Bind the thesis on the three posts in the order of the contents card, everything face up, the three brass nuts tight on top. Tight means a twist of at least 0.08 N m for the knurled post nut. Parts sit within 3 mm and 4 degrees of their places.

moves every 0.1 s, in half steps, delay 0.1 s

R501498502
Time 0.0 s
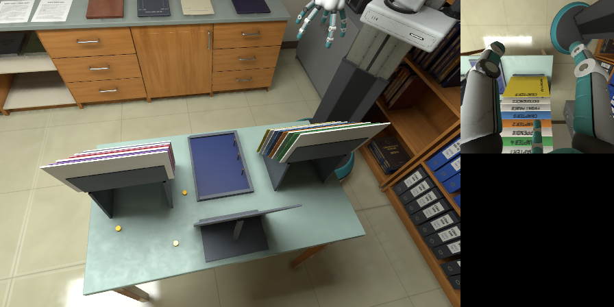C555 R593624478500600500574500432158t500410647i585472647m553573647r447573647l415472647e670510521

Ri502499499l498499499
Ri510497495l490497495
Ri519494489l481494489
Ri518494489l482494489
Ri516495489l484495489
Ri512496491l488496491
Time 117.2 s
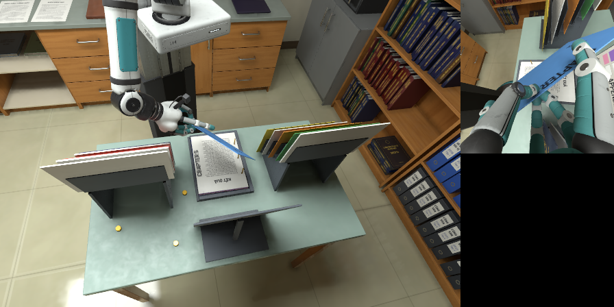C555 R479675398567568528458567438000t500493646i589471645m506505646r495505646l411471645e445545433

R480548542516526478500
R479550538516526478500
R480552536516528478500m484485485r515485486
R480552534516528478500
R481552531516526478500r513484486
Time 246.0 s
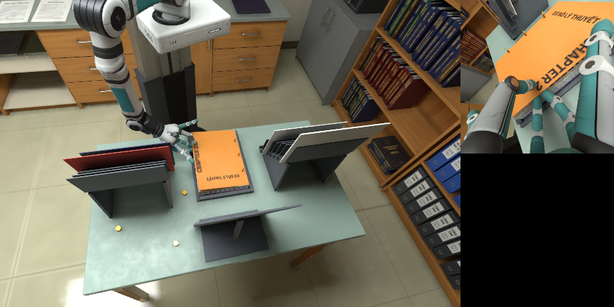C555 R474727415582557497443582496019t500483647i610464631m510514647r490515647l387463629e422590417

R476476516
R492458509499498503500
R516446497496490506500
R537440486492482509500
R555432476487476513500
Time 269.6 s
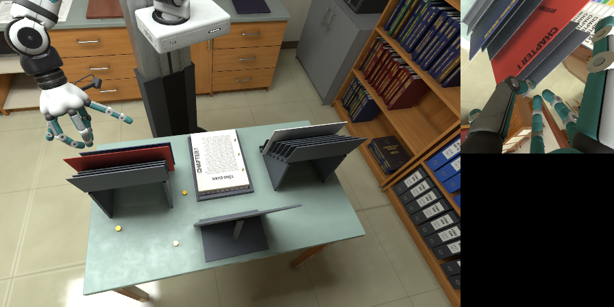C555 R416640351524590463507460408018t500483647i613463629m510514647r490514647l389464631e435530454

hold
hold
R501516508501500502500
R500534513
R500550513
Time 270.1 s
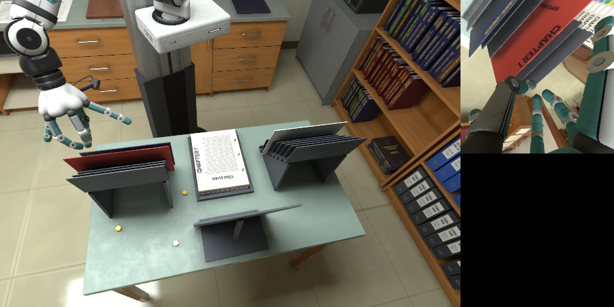C555 R415643351524590463508460409018t500483647i613463629m510514647r490514647l389464631e434531453

R498558513
R498558513
R499548511
R501540508
R499532509
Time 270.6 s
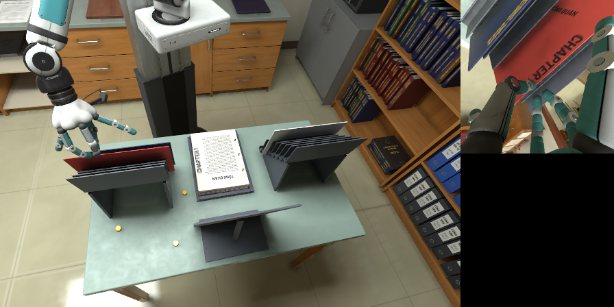C555 R415657354524590463508460409018t500483647i613463629m510514647r490514647l389464631e431535448

R499526509501500502500
R498518507
R500510506
hold
hold
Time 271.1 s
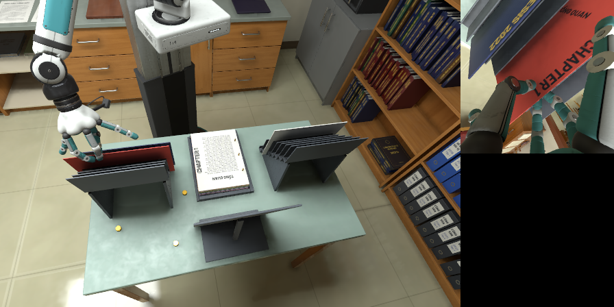C555 R414662355523590463508461408018t500483647i613463629m510514647r490514647l389464631e430536446

Rt500502500m499499500r501499500l498500498
Rt500505500m497496500r503496500
hold
Rt500505500m497496500r503496500l498499498
Rt500505500m496495500r503495500
Rt500505500r503495500
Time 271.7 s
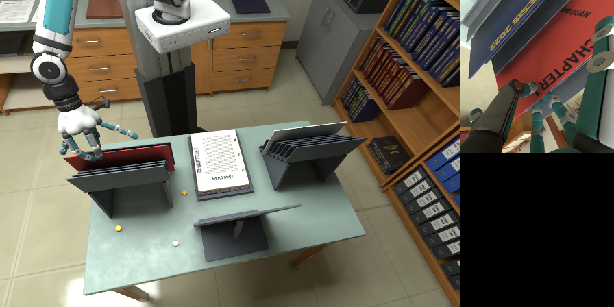C555 R414662355523590463508461408007t500490647i613463629m507509647r493510647l389464631e430536446

Rt500505500m495494501r504494500
Rt500504497m495494498r504496496
Rt500513491i496501504m491489490r509489491l501500501
Rt500520485i494502505m487483484r513483485l504501504
Rt500522484i494502505m486482483r514483485l507502506
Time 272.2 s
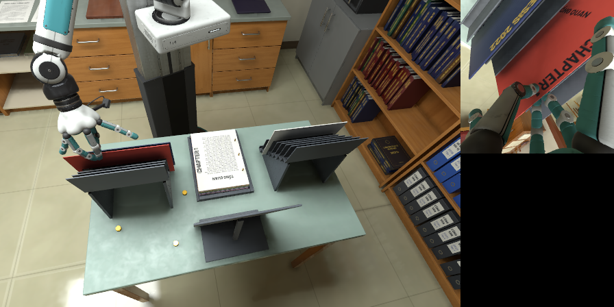C555 R414662355523590464508461408001t500493646i611464631m506507648r494507647l389464631e430536446

Ri494502505r514482485l507503506
Rt500520486i494502505l506502505
Ri494502505l505502504
Ri494502504
R503494501i494502504m486482484l503501502
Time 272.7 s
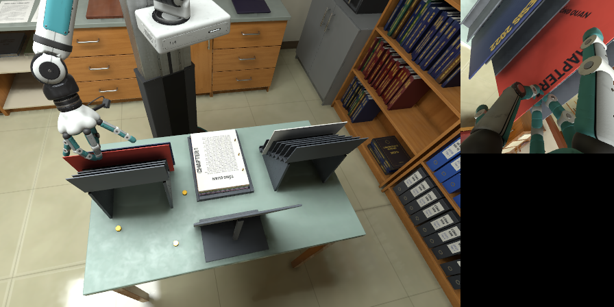C555 R414662355523590464509461408000t500494645i601467639m505506647r494507647l399467639e430536446

R503476497506498500500
R506452492513496502500i495502503
R513424487518496505500l502500501
R523404486520496504500
R534394489513498502500i497501501l502501501
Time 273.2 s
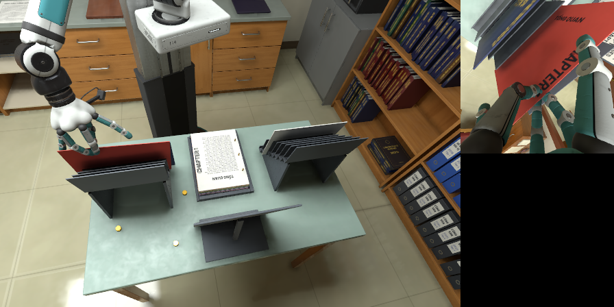C555 R417647352522595476512473405000t500494645i594470643m506506647r494507647l402468641e434534448

R544396494i497501501l502501501
R548404499502502499500i497501501m485483484l503501501
R542416501506504498500i497501501l503501502
R532444507513510494500l504501502
R521470514520516491500
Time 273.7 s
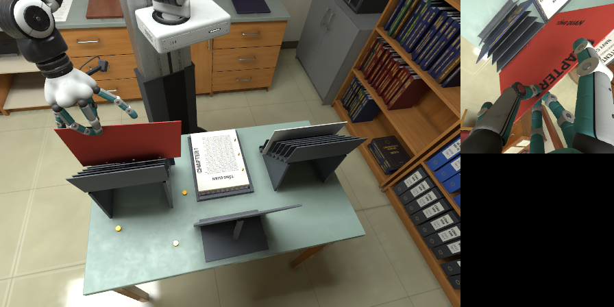C555 R428625352522596482508479402000t500494645i590471645m506506647r494506646l406469643e441528454

R516488522526520489500
R512496525528522489500r513484486l502501501
R514500529528522489500
R515504533527524487500
R516504537527526487500
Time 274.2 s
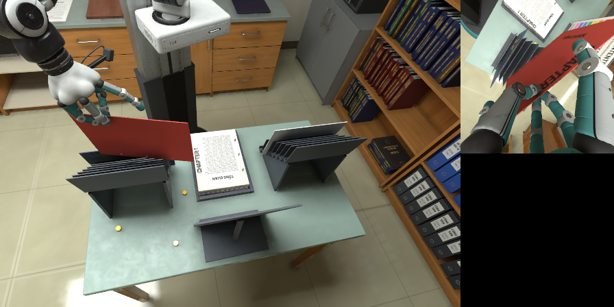C555 R432624359530595500487505401000t500493646i589471645m505505647r494505646l409471645e440530451

R517506541527526487500
R521510546525524488500
R523514551525526488500
R524514562525526488500
R526516574525526486500
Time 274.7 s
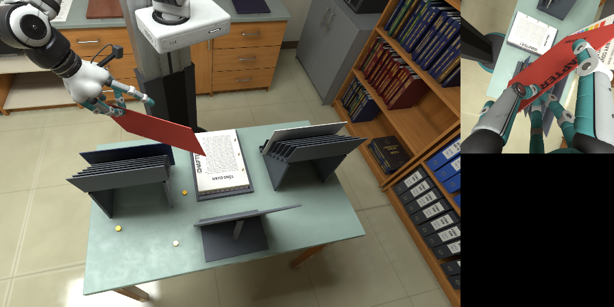C555 R439628371542589514465530411000t500493646i589471645m505505647r494505646l409471645e439530452

R528520587524524482500m486485485r514486487l501500500
R527528596522522478500
R526542593520520477500
R527558582518518477500
R529578564518516477500
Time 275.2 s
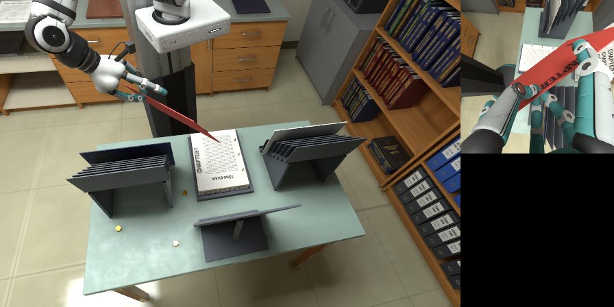C555 R446636393560578519457552426000t500493646i589471645m505505646r494505646l410471645e438527457

R531594549516514478500
R532600540511516482500
R531600538508518485500
R530600541508518487500
R530600541511520484500
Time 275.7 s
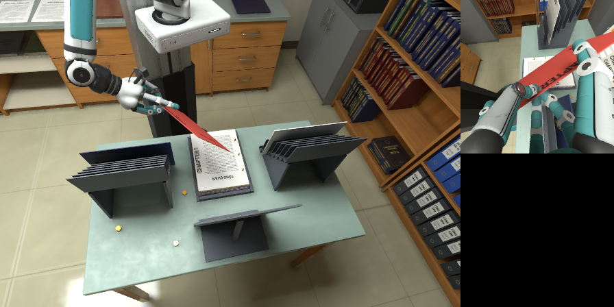C555 R456664406576562517457569441000t500493646i589471645m505505646r494505646l410471645e430538444

R528596535515524482500
R525592532518524479500t501522484m486485486r514487487l501500500
R522586529520524479500
R521580525520524479500
R520574523520524479500
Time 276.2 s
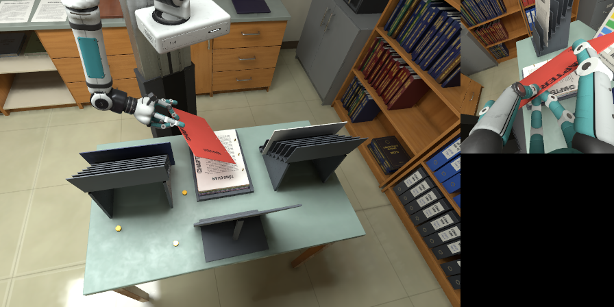C555 R463686413588546509460584462000t500493646i589471645m505505646r495505646l411471645e420556432

R521572525520524479500
R519572525520522479500
R518566524520522479500
R514552518516518484500t501522484m486486487r513485487
R511536513511512490500
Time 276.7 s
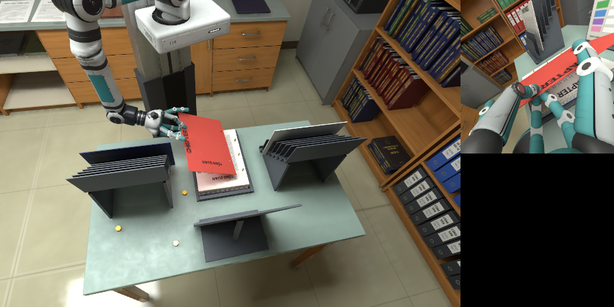C555 R468705418596527497473595487000t500493646i589471645m505505646r495505646l411471645e410584424

R506518506504506494500
R503504503
hold
hold
R512500492499500498500
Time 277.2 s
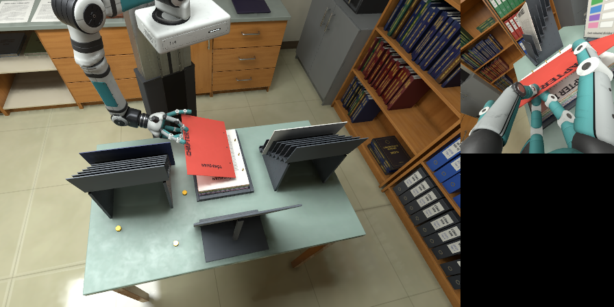C555 R469708419597524494476597491000t500493646i589471645m505505646r494505646l411471645e408592423

R524504482496498495500
R536506474494498494500t501522484m487487488r514484486
R539506472494498494500
R537506484
R531504498
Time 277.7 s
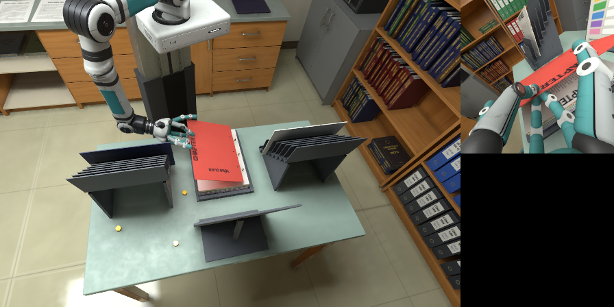C555 R478710413598519495480597487000t500493646i589471645m505505646r494505646l411471645e417596418

R518500505
hold
hold
R499498503499500498500
R501498502t501522484m487488489r514484485
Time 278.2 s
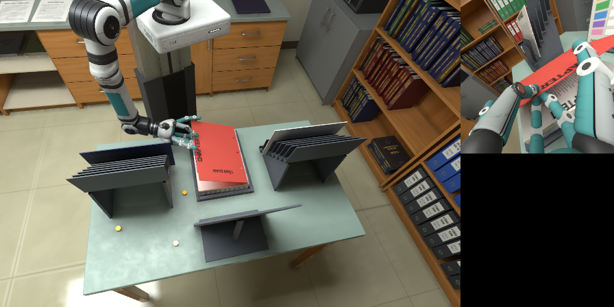C555 R480710413598519495480597487000t500493646i589471645m505505646r494505646l411471645e418597417

hold
hold
R503502503
R505508503t501522484r515483484
R505508503
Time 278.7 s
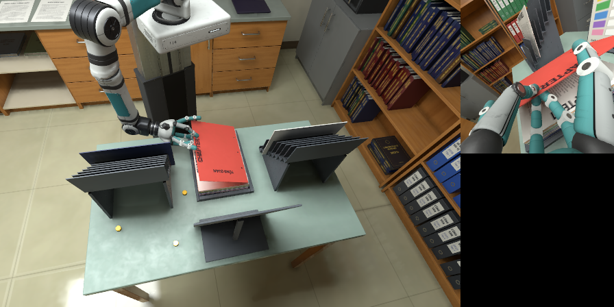C555 R480711413598519495481597487000t500493646i589471645m505506646r494505646l411471645e419598417

R505506503
R503506503
R503506503
R503506503
R503506503
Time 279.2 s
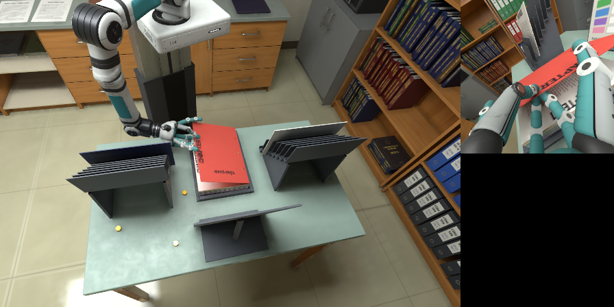C555 R481713413598519495481597487000t500493646i589471645m505506646r494505646l411471645e420600416

R503506501
R501506502
R497512503501500504500t501522484m487483485r515483483
R494522502502500508500
R494530500504500511500
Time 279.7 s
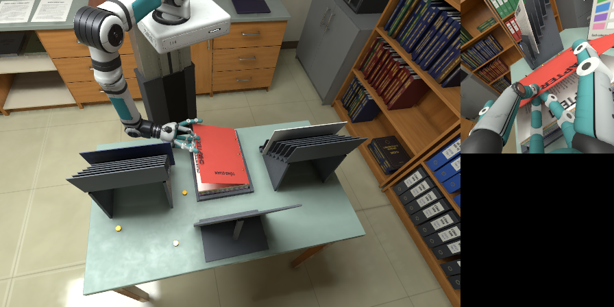C555 R481716413598521495479597487000t500493646i589471645m505505646r495504645l411471645e420601416

R492536501505500515500
R494534500505502515500
R494530500504502513500
R496518501
R499506503501500504500t501521485
